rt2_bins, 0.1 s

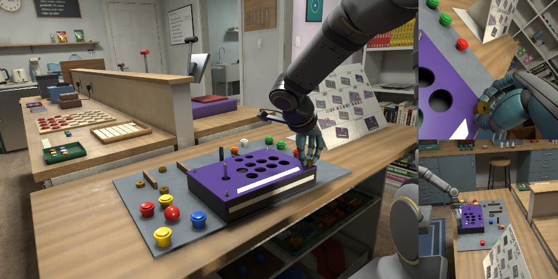R 411 -203 80, 0 0 -100, 11 -99 0, 18, tips 12 23 104, 20 54 105, 5 55 104. Base. Camera -5 317 358, 82 -47 -31, -51 -86 -6

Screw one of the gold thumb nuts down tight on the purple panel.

0 128 128 128 130 127 87 244 128 128 128 128 128 128 128 128 128 128 128 128
